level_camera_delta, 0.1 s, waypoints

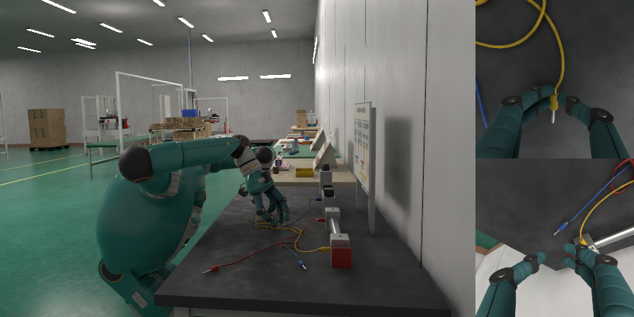R 104 301 1077, 44 86 -26, 62 -8 78, 25, tips 0 -22 145, 12 20 146, -12 20 147. L 100 412 1599, 0 100 -1, -88 0 48, 6, tips 0 12 144, 12 -9 146, -12 -13 146. Base. Camera 438, 0 12 99, 100 3 0

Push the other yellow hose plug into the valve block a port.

R501500500499500501501t500500500i500501500m500500500 L502482502500499500494t500483491i500513494m500514494
